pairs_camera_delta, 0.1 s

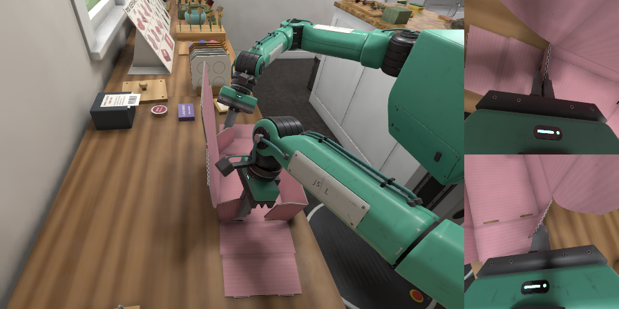R -18 -73 764, -34 94 6, -93 -32 -20, 0. L 23 127 573, -29 77 57, -25 -63 73, 2. Base. Camera 1310, 5 -74 -67

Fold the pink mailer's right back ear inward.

R: position x=+15 y=+18 z=-20 rotation rx=+6.9 ry=-2.1 rz=+7.5 | L: position x=+0 y=+7 z=+6 rotation rx=-0.1 ry=+1.5 rz=-1.2 grip=-2 | base forward=+0 left=+0 turn_left=+0.0
